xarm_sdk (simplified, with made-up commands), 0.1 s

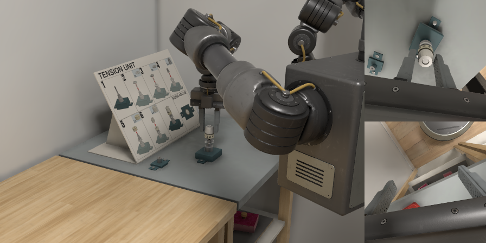R 306 -124 191, -10 -10 -99, -10 99 -9, 110. L 583 -8 97, 0 0 -100, -80 -60 0, 32. Camera -559 951 637, 76 -57 -33, -60 -80 1
right.set_servo_cartesian([306.0, -124.1, 190.8, -174.6, -6.4, -174.9])
right.set_gripper_position(850)
left.set_servo_cartesian([583.1, -7.9, 96.6, -180.0, 0.0, -53.3])
left.set_gripper_position(250)

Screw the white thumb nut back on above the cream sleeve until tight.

right.set_servo_cartesian([305.9, -124.4, 191.1, -174.6, -6.4, -174.9])
left.set_servo_cartesian([582.8, -8.5, 96.6, -180.0, 0.0, -24.5])
